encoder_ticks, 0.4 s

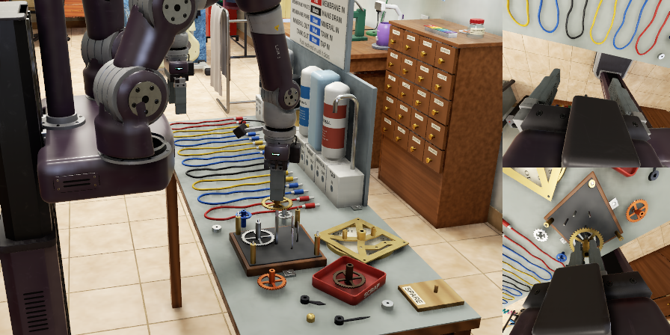R joints -18 26 32 107 0 16 46, 372 -86 149, -1 0 -100, -46 -89 1, 14. L joints 43 -6 41 121 0 24 -44, 238 356 235, 0 -1 -100, -1 -100 1, 94. Torso joints 782. Base. Camera -47 -1241 711, 27 88 -38, 96 -29 1
1840,2341,2410,3262,2045,2231,2570,14,2541,1982,2514,3428,2050,2320,1547,94,782,0,0,2048

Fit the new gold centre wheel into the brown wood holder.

1841,2352,2414,3256,2045,2221,2570,0,2541,1982,2514,3427,2050,2320,1548,94,782,0,0,2048
